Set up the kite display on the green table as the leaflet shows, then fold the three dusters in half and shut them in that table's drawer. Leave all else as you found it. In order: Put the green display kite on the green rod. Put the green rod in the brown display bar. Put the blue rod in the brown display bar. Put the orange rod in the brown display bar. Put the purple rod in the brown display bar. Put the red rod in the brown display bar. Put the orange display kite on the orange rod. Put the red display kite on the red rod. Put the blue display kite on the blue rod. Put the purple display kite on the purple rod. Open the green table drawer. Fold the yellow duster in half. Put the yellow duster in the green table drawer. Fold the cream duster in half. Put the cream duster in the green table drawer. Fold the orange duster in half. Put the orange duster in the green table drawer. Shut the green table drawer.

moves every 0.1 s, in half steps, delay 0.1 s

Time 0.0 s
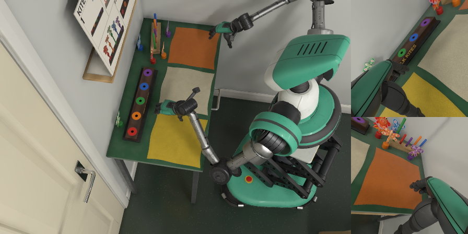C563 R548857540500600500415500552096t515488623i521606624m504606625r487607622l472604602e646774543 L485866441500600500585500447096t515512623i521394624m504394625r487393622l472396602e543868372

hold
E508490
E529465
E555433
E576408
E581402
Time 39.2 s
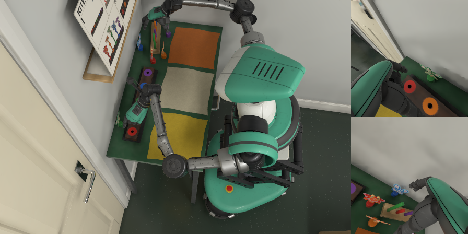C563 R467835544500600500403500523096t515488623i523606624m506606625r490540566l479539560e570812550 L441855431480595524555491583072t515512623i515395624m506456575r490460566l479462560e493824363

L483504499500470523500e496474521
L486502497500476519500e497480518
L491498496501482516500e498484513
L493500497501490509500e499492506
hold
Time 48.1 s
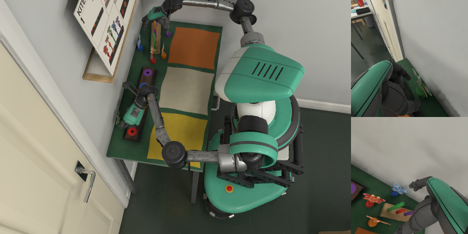C563 R467835544500600500403500523096t515488623i523606624m506606625r490540566l479539560e570812550 L429868432455588514532501595032t515485624i515421625m506457575r490460566l479461559e492822372

L496508500
L496508500
L494510501
L495510503
L497510502
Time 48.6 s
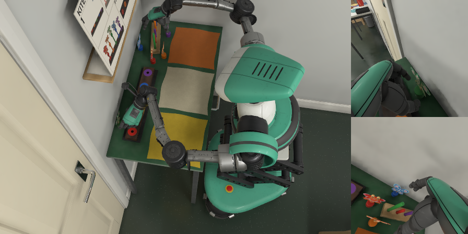C563 R467835544500600500403500523096t515488623i523606624m506606625r490540566l479539560e570812550 L428870432455588514532501595032t515485624i515421625m506457575r490460566l479461559e493823373

L496508500
L496510500
L496510500
L495510503
L494508501
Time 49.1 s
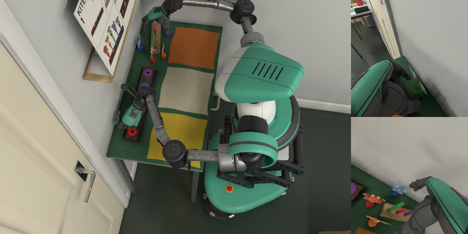C563 R467835544500600500403500523096t515488623i523606624m506606625r490540566l479539560e570812550 L427873432455588514532501595032t515485624i515421625m506457575r490460566l479461559e493824375

L496508500
L496508500e499496503
L495510503
L495508503
L496510500502500499500
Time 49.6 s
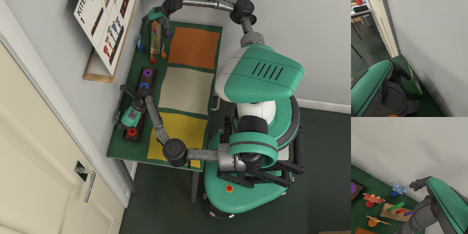C563 R467835544500600500403500523096t515488623i523606624m506606625r490540566l479539560e570812550 L425875433455588514532500595032t515485624i515421625m506457575r490460566l479461559e493824376

L496508500
L496506500
hold
hold
hold
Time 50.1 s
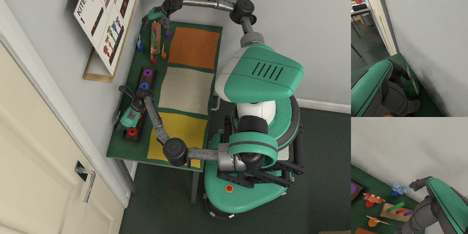C563 R467835544500600500403500523096t515488623i523606624m506606625r490540566l479539560e570812550 L424877433456588515532500595032t515485624i515421625m506457575r490460566l479461559e493825377

L498502501t500494500i500505500
L496502500
Li500505500
Lt500496500i500504500
Lt500496500i500504500
Lt500496500i500504500
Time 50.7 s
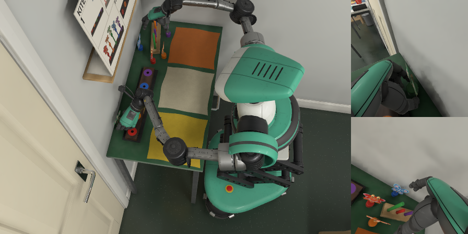C563 R467835544500600500403500523096t515488623i523606624m506606625r490540566l479539560e570812550 L423878433456588515532500595024t515480624i515426625m506457575r490460566l479461559e493825378

Lt500496500i500504500
Lt500496500i500504500
Lt500496500i500505500
Lt500496500
Lt500495500i500505500
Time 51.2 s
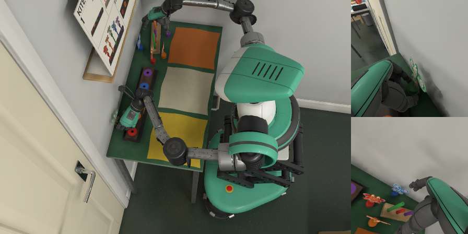C563 R467835544500600500403500523096t515488623i523606624m506606625r490540566l479539560e570812550 L423878433456588515532500595014t515474625i516432625m506457575r490460566l479461559e493825378

Lt500495499i500505499
Lt501484495i502516495m500500497r500500498l500500498
Lt502474490i504526490r500500497
Lt501482494i502518494m500500497l501500497
Lt501487496i502514495m500500497r500500497
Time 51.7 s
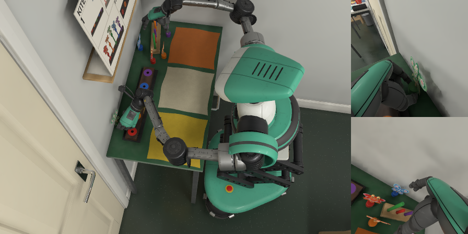C563 R467835544500600500403500523096t515488623i523606624m506606625r490540566l479539560e570812550 L423878433456588515532500595009t515470624i516435625m506456572r490460564l479461558e493825378

Lt501489497i501513496m500500497r500500497l501500498
Lm500500497l500500498
Lm500500497r500500497l500500498
Lm500500497l500500498
hold
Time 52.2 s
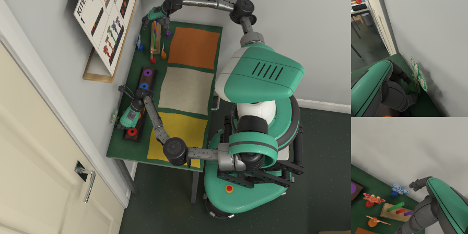C563 R467835544500600500403500523096t515488623i523606624m506606625r490540566l479539560e570812550 L423878433456588515532500595010t515471624i515435625m506456567r490460560l479461554e493826378

Lm500500497r500499498l500499498
hold
hold
Lm500499498r499499498l500499499
hold
hold
Lr500498499l500499499
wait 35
L502488499
L503476501
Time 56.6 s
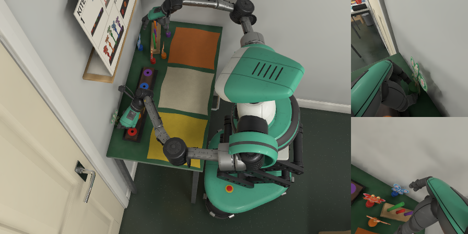C563 R467835544500600500403500523096t515488623i523606624m506606625r490540566l479539560e570812550 L423878433456588515532500595011t515471624i515435625m506455563r490457556l478458551e493826378

L504462500
L507456496501502502500
L512454485500502504500
L517458478500502504500
L519458474501502506500e495480458
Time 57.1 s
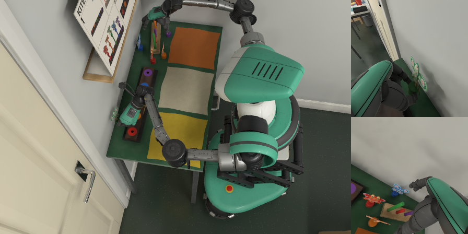C563 R467835544500600500403500523096t515488623i523606624m506606625r490540566l479539560e570812550 L425869432454588516532500595011t515471624i515435625m506455563r490457556l478458551e492822374

L519460474501502506500t501484495i503515495
L520470467500502504500t501481494i503518494
L521482461501502502500t502478492i504521492
L519486455501502502500t502482494i503518494
L518488453502504503500t503479493i503521493
